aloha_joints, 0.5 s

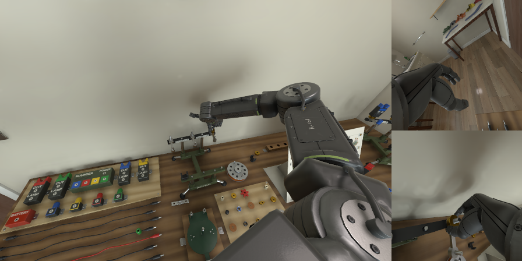R joints 94 54 -120 89 53 -71 108, 568 -400 1021, 0 -1 -100, 52 -86 1, 16, tips 14 19 105, 12 58 105, 6 38 53, -8 35 47, -18 35 43. L joints 107 71 -125 61 66 -75 91, 470 686 1108, -1 0 -100, 8 -100 0, 44, tips 12 -11 105, 20 -67 105, 6 -68 105, -8 -34 55, -18 -33 50. Torso joints 866. Base. Head -30 43. Camera 127 -40 1541, 63 -37 -68, -51 -86 0
[1.876, 1.240, -2.182, 1.064, 1.149, -1.301, 1.584, 0.55, 0.012, -0.011, 0.105, 0.020, -0.067, 0.105, 0.006, -0.068, 0.105, -0.008, -0.034, 0.055, -0.018, -0.033, 0.050, 1.644, 0.949, -2.088, 1.562, 0.927, -1.244, 1.892, 0.20, 0.014, 0.019, 0.105, 0.012, 0.058, 0.105, 0.006, 0.038, 0.053, -0.008, 0.035, 0.047, -0.018, 0.035, 0.043, 0.866, 0.000, 0.000, 0.000, -0.531, 0.752]

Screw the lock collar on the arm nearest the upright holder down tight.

[1.887, 1.234, -2.203, 1.058, 1.161, -1.295, 1.585, 0.55, 0.012, -0.011, 0.105, 0.020, -0.067, 0.105, 0.006, -0.068, 0.105, -0.008, -0.034, 0.055, -0.018, -0.033, 0.050, 1.719, 1.163, -2.182, 1.541, 1.351, -0.494, 0.454, 0.26, 0.014, 0.016, 0.105, 0.012, 0.061, 0.106, 0.006, 0.037, 0.055, -0.008, 0.035, 0.049, -0.018, 0.035, 0.044, 0.865, 0.000, 0.000, 0.000, -0.530, 0.752]
